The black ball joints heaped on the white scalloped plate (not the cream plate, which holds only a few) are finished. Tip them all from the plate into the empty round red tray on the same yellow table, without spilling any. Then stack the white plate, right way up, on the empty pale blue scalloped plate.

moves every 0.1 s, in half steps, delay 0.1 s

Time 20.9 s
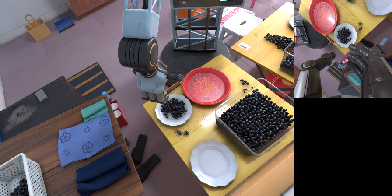C557 R485653350512596526459528413033t500468676i530524678m500524678r470524678e508513416

R486536514510544494500t500510497i500493498m500493498r500493498
R486538516510544494500t500502500i500499500m500499500r500499500
R488538516510542492500t500501500
R486538516508542490500t500507498i500498499m500498499r500498499
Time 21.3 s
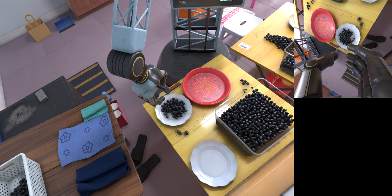C557 R482661354525593527435537434025t500473675i530521678m500521678r470521678e502519412

R486538516506544490500t500500501i500502501m500502501r500502501
R488538518506544490500t500501500i500501500m500501500r500501500
R486538518506542490500t500498502i500503501m500503501r500503501
R486538518504542488500
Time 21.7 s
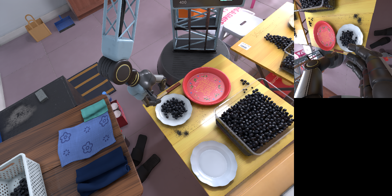C557 R480670357540589521420545460024t500475675i530522678m500522678r470522678e493524411

R488536518504544488500
R486536518504544488500
R488536516502542490500
R488538518500540490500
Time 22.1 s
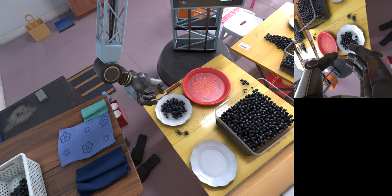C557 R477678361552585508416553488026t500474676i530523678m500523678r470523678e484529413

R488538518500536492500
R488538518500530494500
R492538514498522500500
R494540512498512506500
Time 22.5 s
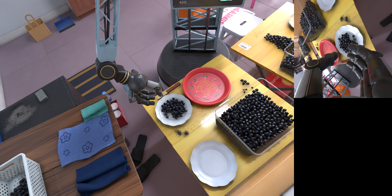C557 R475686364556583496418556507026t500474676i530523678m500523678r470523678e476532415

R494540512500504508500
R494540512500502510500
R494538510500500512500
R494536508502500512500
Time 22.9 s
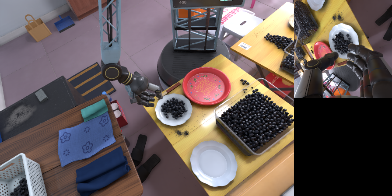C557 R474695366550586494414551509026t500474676i530523678m500523678r470523678e476535413

R496534508502500510500
R496528508500500508500
R498516504
R500506502
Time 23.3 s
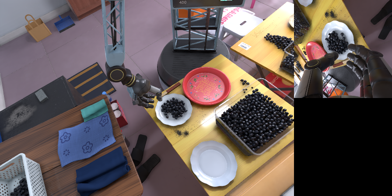C557 R473701368546589495412546510026t500474676i530523678m500523678r470523678e476537411

R500500500500500502500
hold
R500500500
R494512496
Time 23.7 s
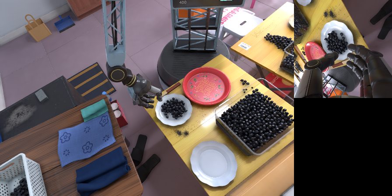C557 R473701368545589495411545510026t500474676i530523678m500523678r470523678e476537411

R486532492
R484542490
R486542490
R492534494
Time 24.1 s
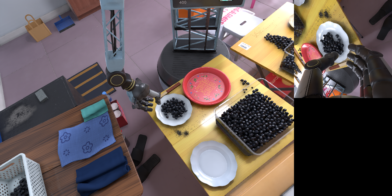C557 R469709366545589495411545510026t500474676i530523678m500523678r470523678e473545408

R496530496
R500526500
R500526500
R500518500
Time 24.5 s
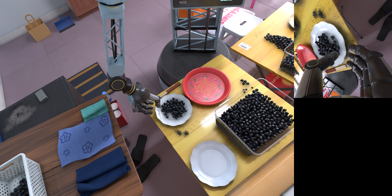C557 R469716365545589495411545510026t500474676i530523678m500523678r470523678e471550407

hold
R500500500
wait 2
R500502500
R500506500
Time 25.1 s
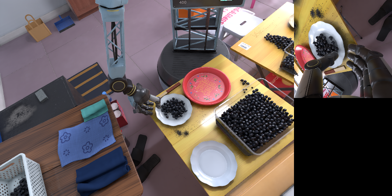C557 R469717365545589495411545510026t500474676i530523678m500523678r470523678e470551406

R500508500
R500510500
R500510500
R500510500
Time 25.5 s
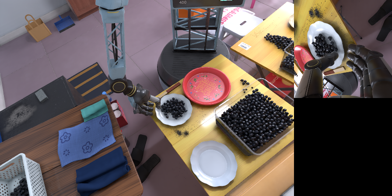C557 R469719365545589495411545510026t500474676i530523678m500523678r470523678e470552406

R500508502
R500508502
R500508500
R500510500
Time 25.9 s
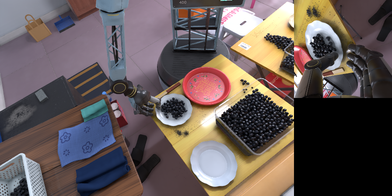C557 R469721365545589495411545510026t500474676i530523678m500523678r470523678e469554405

R500500500
hold
hold
hold
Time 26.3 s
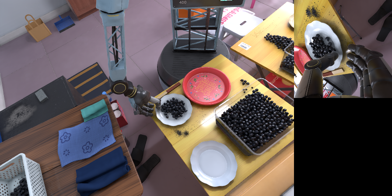C557 R469721365545589495411545510026t500474676i530523678m500523678r470523678e469554405

hold
hold
R504500500t500503499i500499500m500499500r500499500
R506500500t500506500i500495500m500495500r500495500
hold
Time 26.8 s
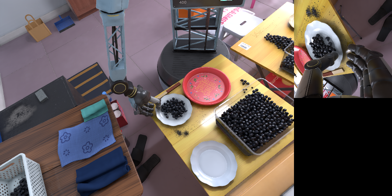C557 R469721365545589495411545510024t500475676i530523678m500522678r470522678e469554405

R504502500t500505500i500495500m500495500r500495500
Rt500505500i500495500m500495500r500495500
R504502498t500506500i500495500m500495500r500495500
Ri500495500m500495500r500495500
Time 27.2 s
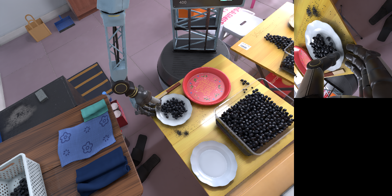C557 R470721365545589495411545510012t500481676i530516678m500516678r470516678e469554405

R502502500t500500499i500495500m500495500r500495500
R502502500t500499500i500495500m500495500r500495500
R502504500i500495500m500495500r500495500
R502502500t500501500i500500499m500500499r500500499
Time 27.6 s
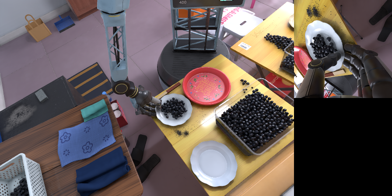C557 R471721365545589495411545510006t500482676i530511678m500511678r470511678e469554405

Rt500505498i500499499m500499499r500499499
Rt500507498i500499499m500498499r500499499
Ri500498500m500496499r500498500
Rt500506498i500498500
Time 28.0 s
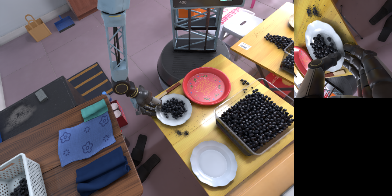C557 R471721365545589495411545510003t500484675i530509677m500510678r470509677e470554405

Rt500507497i500498499m500495498r500497499
Ri500498499
Rt500508497i500497499m500495498r500496498
Rt500509497m500494498
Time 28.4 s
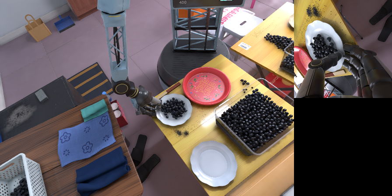C557 R471721365545589495411545510002t500484675i530508677m500510678r470508677e470554405

hold
Rt500510496i500497499r500496498
Rt500511495i500496498m500493497r500495498
Rt500512495
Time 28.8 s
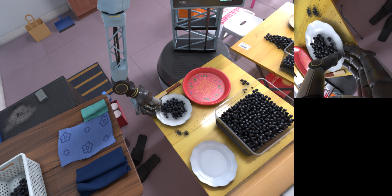C557 R471721365545589495411545510002t500485675i530507677m500510678r470508677e469554405

hold
hold
Rt500514494i500495498m500492497r500494497
hold
